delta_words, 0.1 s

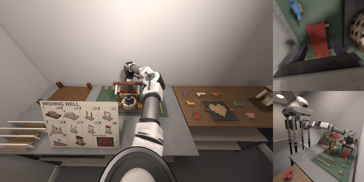R -58 588 645, 0 100 -7, -6 -7 -100, 79. Base. Camera 642, 0 70 72, 100 0 0

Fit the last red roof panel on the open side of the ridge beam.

R right 1 down 4 near 1 close 4 B500500500
